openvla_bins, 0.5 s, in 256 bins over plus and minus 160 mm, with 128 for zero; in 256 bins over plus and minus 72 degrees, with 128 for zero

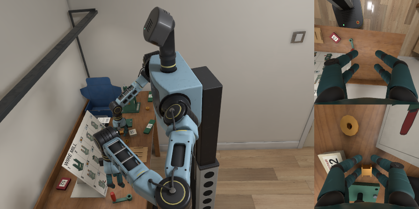R -241 197 1584, 8 80 59, -98 17 -8, 18, tips 19 -17 131, 19 17 131, -19 19 132, -19 -19 132. L -151 291 905, 9 80 59, 4 59 -81, 37, tips 19 27 131, 19 -26 131, -19 -26 131, -19 26 131. Base. Camera 1897, -8 -80 -59

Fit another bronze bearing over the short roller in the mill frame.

124 77 107 132 143 143 41 128 128 128 128 128 128 128 126 127 128 130 127 128 128 128 128 128 128 85 128 128 128 128 128 128 128 128 128 128 128 128 128 128 128
